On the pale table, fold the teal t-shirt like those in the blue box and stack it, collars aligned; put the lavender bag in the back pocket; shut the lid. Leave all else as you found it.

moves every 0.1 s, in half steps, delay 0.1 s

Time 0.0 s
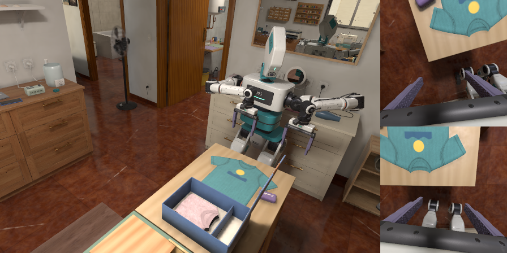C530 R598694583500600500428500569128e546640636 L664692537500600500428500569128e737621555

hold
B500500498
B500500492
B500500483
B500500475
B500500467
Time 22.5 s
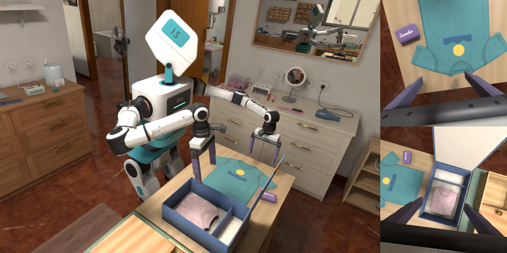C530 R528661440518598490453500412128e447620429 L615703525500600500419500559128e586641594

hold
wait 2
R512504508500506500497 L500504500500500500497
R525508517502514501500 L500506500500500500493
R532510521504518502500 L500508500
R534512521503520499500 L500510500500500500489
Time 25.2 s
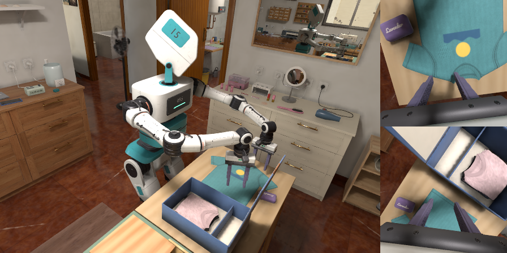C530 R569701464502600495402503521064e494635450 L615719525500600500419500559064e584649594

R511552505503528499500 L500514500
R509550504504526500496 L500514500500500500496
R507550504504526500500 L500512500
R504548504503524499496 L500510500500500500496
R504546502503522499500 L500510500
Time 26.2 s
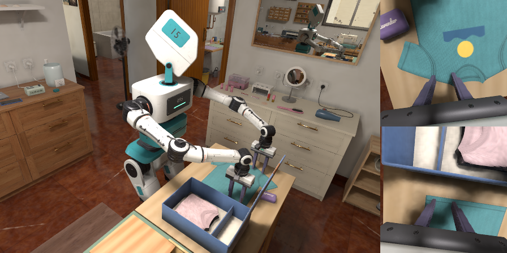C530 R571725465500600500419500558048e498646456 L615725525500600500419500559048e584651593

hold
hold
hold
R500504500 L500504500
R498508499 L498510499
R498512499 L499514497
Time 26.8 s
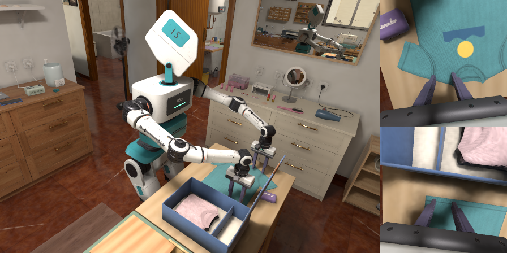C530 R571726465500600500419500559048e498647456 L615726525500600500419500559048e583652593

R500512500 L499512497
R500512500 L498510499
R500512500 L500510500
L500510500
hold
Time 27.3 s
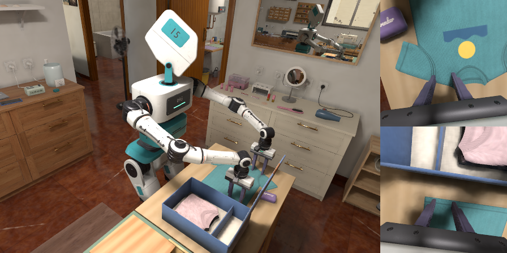C530 R571728465500600500419500559048e498648457 L615728524500600500419500559048e583653592

hold
R500510500500500500492 L500510500500500500492
hold
hold
hold
hold
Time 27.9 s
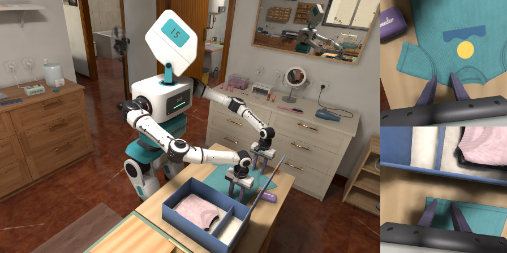C530 R571728465500600500419500558041e498648457 L615728524500600500419500559041e583653592

hold
R500510500500500500494 L500510500500500500494
hold
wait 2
R500510500502502501493 L502510501500500500493
hold
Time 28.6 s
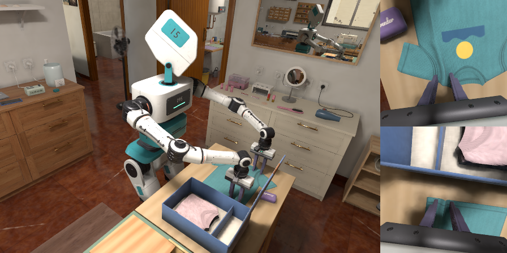C530 R571728465500600500419500559029e498648457 L615728524500600500419500559029e583653592

R498510499500500500500
hold
R498510499500500500494 L502510501500500500494
hold
hold
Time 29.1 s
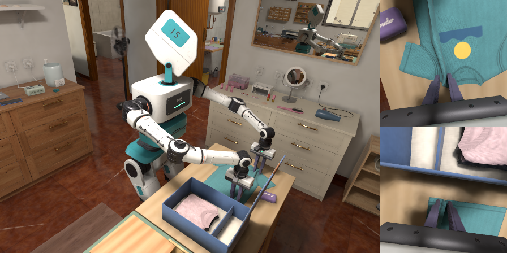C530 R571727465501600500419501559023e497648456 L615728524500600500419500559023e583653592

hold
R501510498501500503494 L502510501500500500493
hold
R498510499500500500500
hold
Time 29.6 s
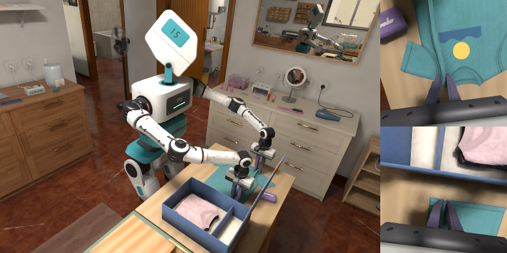C530 R571727465500600500419500559017e498648457 L615728524500600500420500559017e583653592

R498510499500500500493 L501510503500500500494
hold
hold
hold
R500510500500500500497 L501510503500498500496
R500510500500500500497
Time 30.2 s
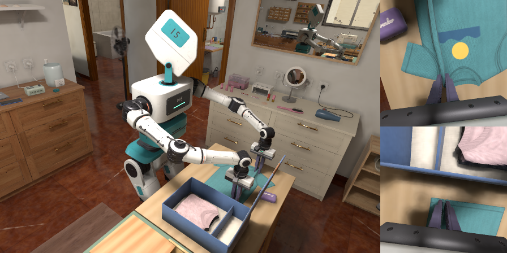C530 R571727465501600500419501559011e498648456 L615728524500600499420500559011e583653592

hold
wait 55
R499504497 L501502503
R499494497 L501494503
R499484497500500500495 L502486501
R498476499 L502476501
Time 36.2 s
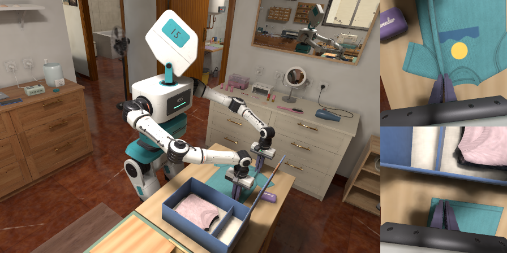C530 R571726465501600500419501559006e497647456 L615726525500600500419500559006e583652593

R500470500 L502468501499500497500
R501466498 L500466500
R501464498498500499500 L500464500
R501462498 L503462499498500499500
R500458500499500497500 L503458499497500496500e507478508
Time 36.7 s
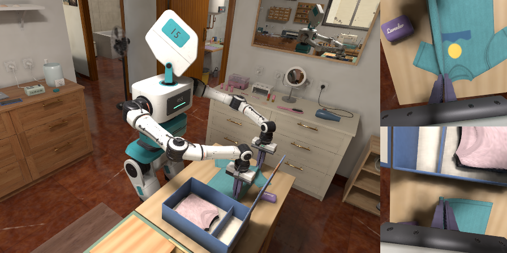C530 R571717465502600499419502559004e496644454 L615717524501600499419502559006e584649594

R500456500497500496500 L502456501e506474510
R501454498 L501454498499500497500
R504452497496500498500 L501452498497500496500
R504450497497500496500 L503450499497500496500
R503448499498500495500 L505448498497500496500
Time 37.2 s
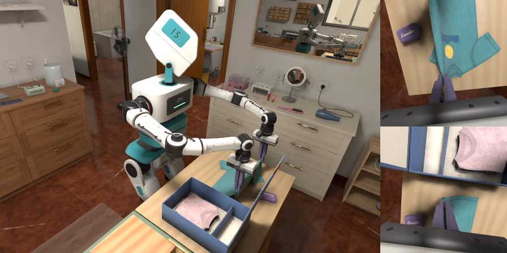C530 R572703464505600496419506558004e495636451 L616703524505600496419506559006e586642597

R504446496496500494500 L504446496496500494500
R505446494494500495500 L506446496495500493500
R507446495495500493500 L509446496495500493500
R510446494495500493500 L510446494495500493500
R511446492493500492500 L509444491495500493500
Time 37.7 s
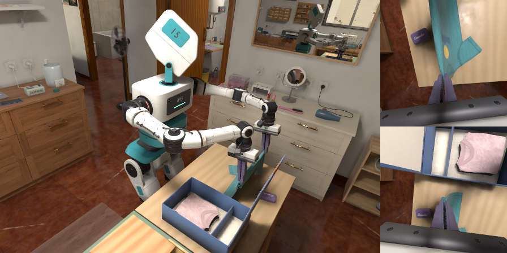C530 R574689463511599492420513558004e494630449 L618689523511599492420514558006e587638598

R511446492493500492500 L510446494493500492500
R512448490493500492500 L511448492494500490500
R512448490494500490500 L513448491496500491500
R515448487494500490500 L515450487495500493500
R518450487496500491500 L518452487493500492500e502474496
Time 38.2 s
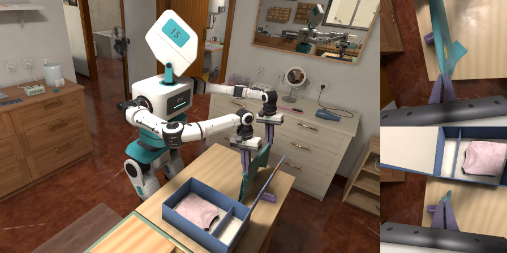C530 R577674460519597486421524557004e493623449 L621674521519597486421523557006e587632599

R521454486495500493500 L521454486494500490500
R521458484493500492500 L521456484494500490500
R524462483493500492500 L522462482495500493500
R524466483494500490500 L523466485495500493500
R524470483494500490500 L523472485495500493500
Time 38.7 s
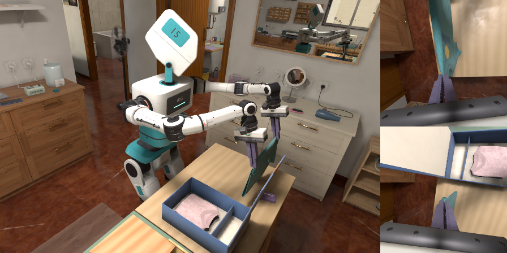C530 R583662456526595481423532555004e494616451 L627662516526595481423532555006e587626596

R522476482495502493500 L524474483495500493500
R524480483496500496500 L525478481495500493500
R524484483496500496500 L524484483496500494500
R521486484496500494500 L521486484496500494500
R519488485496500494500 L521488486496500494500
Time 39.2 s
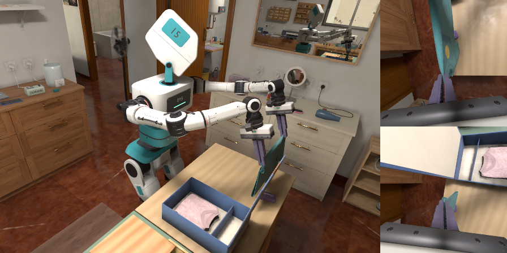C530 R589656451532592477426539554004e496613454 L633656512532592477426539554006e587623592

R518490487496500496500 L518490487
R516494490 L514494489497500496500
R508498493499500497500 L509498496
hold
hold
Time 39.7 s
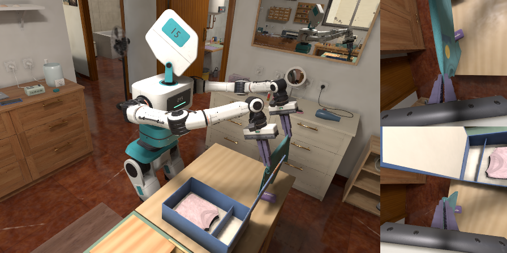C530 R593654449535591475427542553004e498613456 L637654509535590475427543553006e586622590

R500500500 L500500500
L500500500
hold
hold
hold
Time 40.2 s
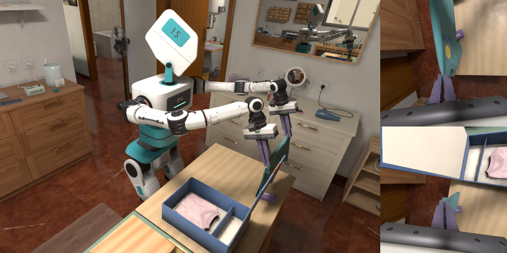C530 R593654449535591475427542553004e498613456 L637654509535590475427543553006e586622590

hold
hold
hold
hold
hold
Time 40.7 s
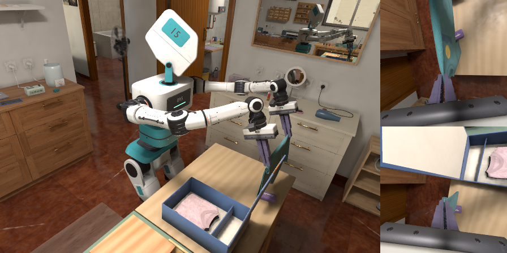C530 R593654449535591475427542553004e498613456 L637654509535590475427543553006e586622590

hold
hold
hold
hold
R496506503 L496506503
R493512505 L493512505
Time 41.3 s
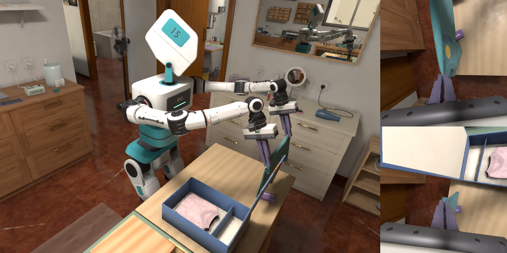C530 R593654449535591475427542553004e498613456 L637654509535590475427543553006e586622590

R489516508 L489516508
R487516507 L488516510
R487518509 L487518509
R487520509 L487520509501500503500
R486522511 L486520511
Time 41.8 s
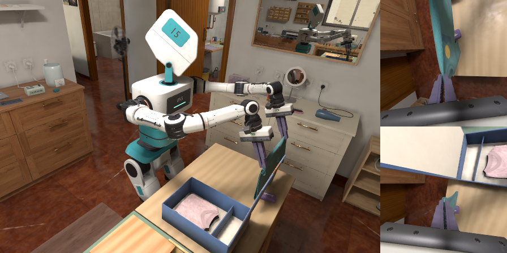C530 R590659451535590475427543553004e495615452 L634659511535590475427543553006e587625594

R483522512 L485522513500500500500
R482524513 L482524513
R482524513 L481524515e503510526
R479526514 L479526514e503506526
R479528516e494510490 L479528514e501514525
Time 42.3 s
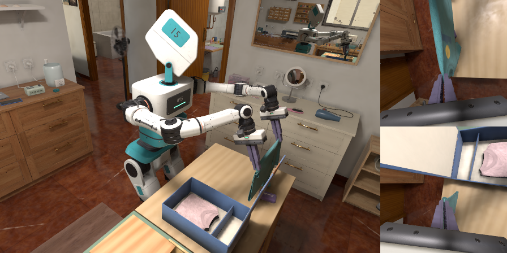C530 R585666455535590475427543553004e492618448 L629666515535590475427543553006e588629600

R479528516 L479528516
R479526516 L478528518
R476528517 L476530517500500500500
R474530516 L476530517
R473532518 L475532519500500500500
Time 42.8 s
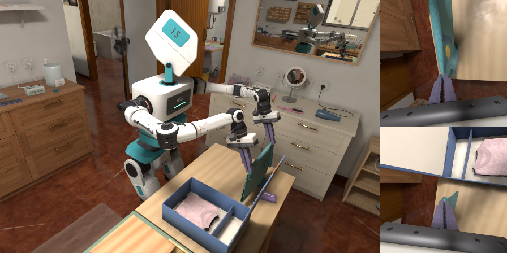C530 R578674460535590475427543553004e487623444 L622674520535590474427543553006e587634609

R475530519498500499500 L473532518
R475532519 L474532521
R473532518 L474530521500500500500
R472532520 L472532520
R472532520 L472534520500500500500
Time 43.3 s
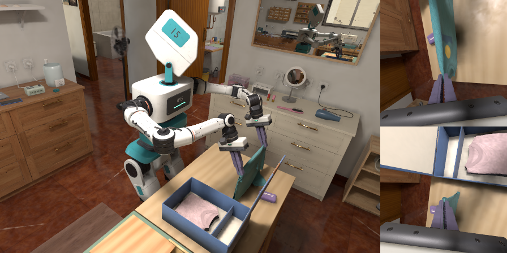C530 R570683465535590475427544553004e484627441 L614683525535590474427544553006e586639616

R474532521 L474532521
R474532521498500499500 L474532521500500500500
R472534520 L472532520
R472534520 L472534520500500500500
R472532520 L472534520498500499500
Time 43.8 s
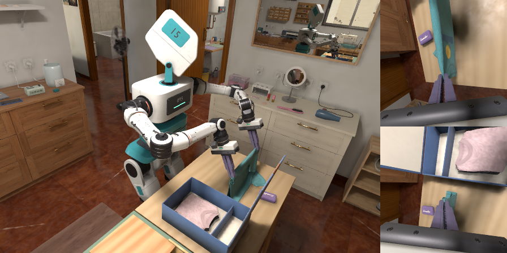C530 R564692470536590474427544552004e482630440 L608692530536590474428544553006e585642622

R472532520 L474532521
R472530520 L472532520
R472530520499500497500 L472532520
R472532520 L474530521
R475532519 L474530521
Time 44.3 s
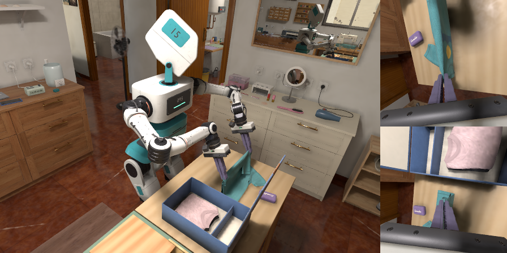C530 R555701476537589474428546552004e479636439 L599701536536589473428545552006e582646629

R475530519 L473530518
R475528519 L475530519e494502517
R476528517 L476528517
R476528517 L476528517
R476528517 L476528517500500500500
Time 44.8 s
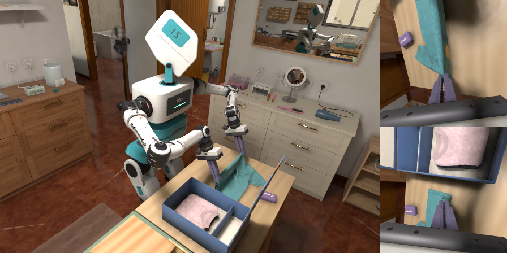C530 R549709481537589474428545552004e479640439 L593709541536589473428545552005e580647633

R476526517 L479526516
R479524514 L479524516
R479524514 L479522516
R481522515 L481522515
R482520513 L482522513
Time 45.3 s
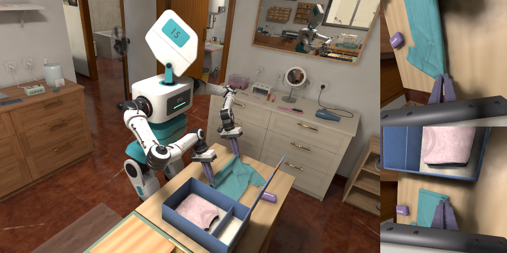C530 R542716486537589474428545552004e479646440 L586716546536589473428545552005e577650637

R483520512 L483520512
R483518512 L483518512
R484516510 L485516513
R487516509 L487516512
R488514510 L489514508
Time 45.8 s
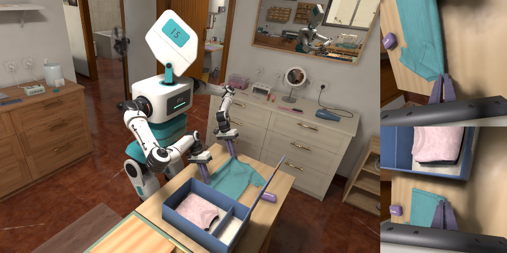C530 R538721489537589474428545552004e478649441 L582721549536589473428545552006e576651639

R491512509 L490512506
hold
R497502501 L497502501
hold
hold
R499500502500500500516 L499502502500500500515
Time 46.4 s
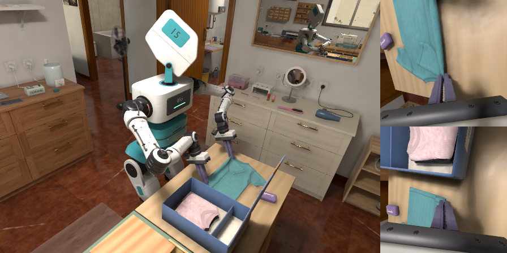C530 R536723490537589474428545552004e478651441 L581723550536589473428545552006e575652640

R497502501500500500526 L496502503500500500525
R496500504 L494500504502500501500
R493498505501500503500 L493498505
R493496505503500504500 L493496505503500504500
R493492505504500504500 L495494506504500506500
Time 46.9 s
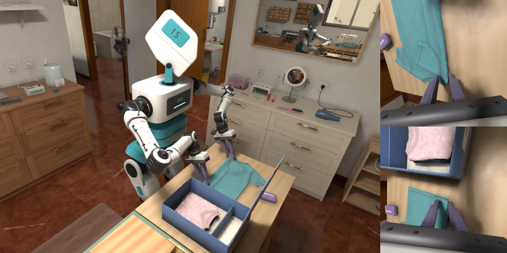C530 R535723491536590474427544553030e479651442 L579723551536590474428544553031e575652640

R493488505505500507500 L496488504504500506500
R493484505506500510500e504480497 L493484505505500507500
R493478505508500511500 L490478506508500511500
R493474505510500512500 L493474505509500513500
R494472504509500513500 L496470504511500514500
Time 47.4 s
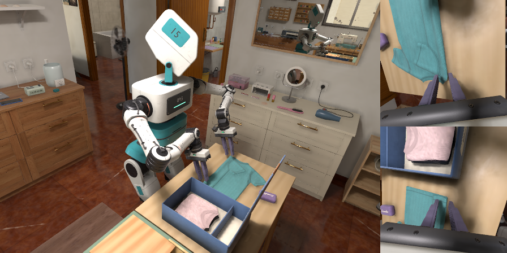C530 R533717493527594481424533555030e478646440 L577718553527594480424534555031e576649639

R497468501509500513500 L499468502511500514500
R500468500511500514500 L500468500511500514500
R501468498511500514503 L500468500512500513503
R503468499509500513500 L501468498510500512500
R503470499507500513505 L504470497508500511505
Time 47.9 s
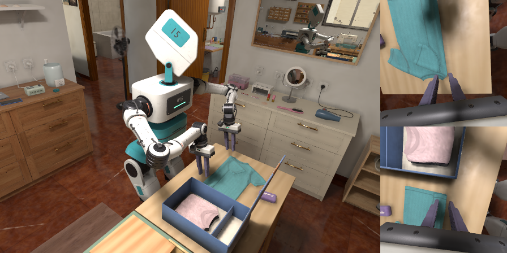C530 R533709493514599490420517558030e478641439 L577709553514598490420518558033e580645634

R504476497506500510500 L505476498506500510500
R504482496505500507500 L504482497505500507500
R504488497 L504488497
L501496498502500501500
hold
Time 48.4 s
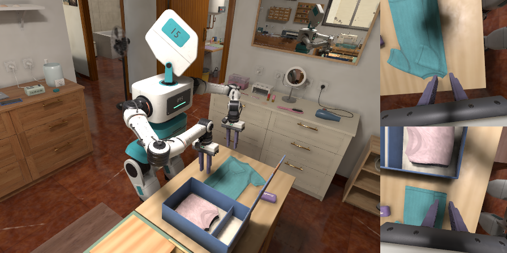C530 R533704492509599494419510558034e479638439 L578704552509599493420511559036e581644631

hold
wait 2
R508500493 L507500490
R516500486502500501497 L517500479
R525502481 L524500470501500503500
R529502479501500503500 L530500463
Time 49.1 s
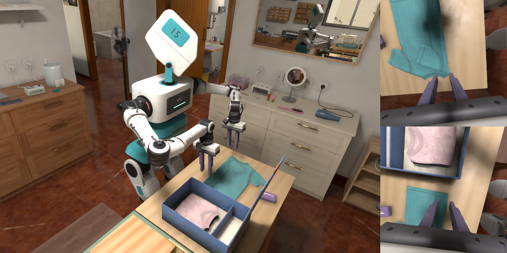C530 R536704490508600495419510558035e479638439 L580704549508599494420510559036e583645627

R534502477501500503500 L532502458e512498459
R538502474502500501500 L537504454502500501500
R539504471502500501500 L539504450
R542506470501500503496 L540504446501500503500
R542508470501500503500 L543506445501500503500
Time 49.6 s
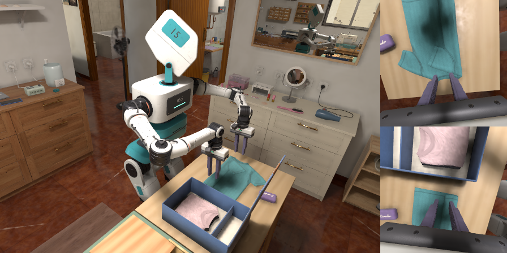C530 R545705484506600496419507558032e481638440 L589705538506600496419508559036e585645616

R542508470502500501500 L544508444501500503500
R540510469504500502500 L543510441
R540512469 L543510441502500501500
R539518471501500503500 L545512442502500501500
R539524471501500503500 L545516442502500501500
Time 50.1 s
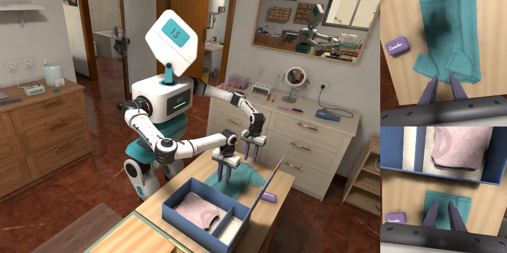C530 R558708474503600498419503559028e488639445 L602708520502600498419503559036e585645593

R538530472501500503500 L545524442
R533536474502500501500 L541532445500500500500
R526538479502500501500 L535536453500500500500
R519536485 L527538464500500500500
R511534492 L519538476
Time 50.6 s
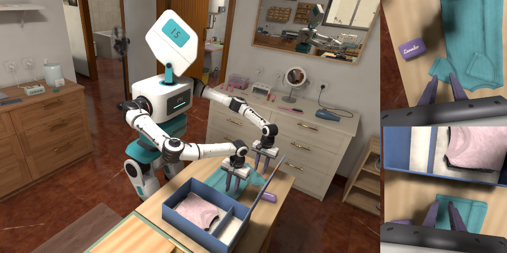C530 R566717467500600501419499559028e494643451 L612716506500600500419500559036e579646572

R505532498 L511536487
R503526499 L505534494
R503522499 L504530497
R501516498 L503520499500500500500
R500512500 L501512498
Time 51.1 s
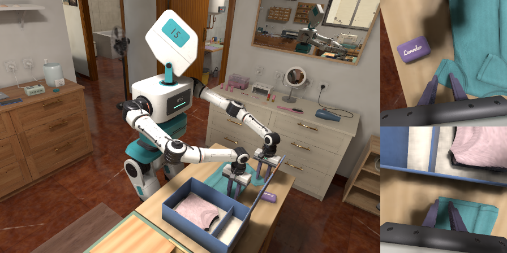C530 R568725467500600500419500559028e495646453 L614724503500600500419500559036e576648568

R500510500 L499510497
R500510500 L500512500500500500497
R500510500 L500512500
R499510502 L500510500
L500506500500500500496
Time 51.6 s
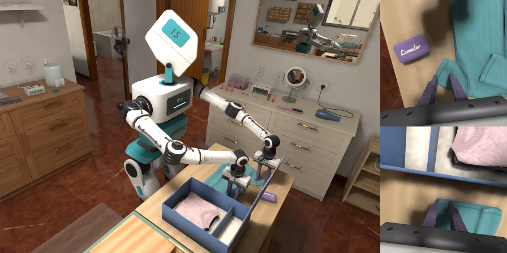C530 R568727467500600500419500559028e495648453 L614728503500600500419500559035e575650566

R500508500 L500506500500500500490
L500506500500500500503
hold
hold
hold
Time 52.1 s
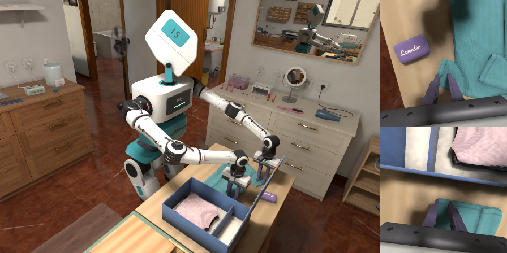C530 R568728467500600500419500558028e495648453 L614728503500600499419500559028e575650566

hold
hold
R499506502500502500496 L499506502500500500494
R498506504500502500491 L498506504500500500490
R496508503 L497506505502500501490
R496508503 L496506504502500501490
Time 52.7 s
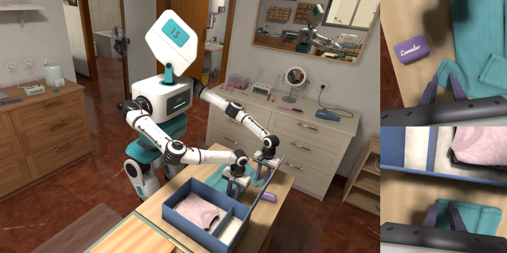C530 R568728467500600500419500559028e495648453 L614728503500600499419501559035e575650567

R496506503 L496506504
R496508503500500500495 L496506504500500500490
R494508504 L496506504500500500490
R495508502500500500497 L496506504
R495508502 L496506504
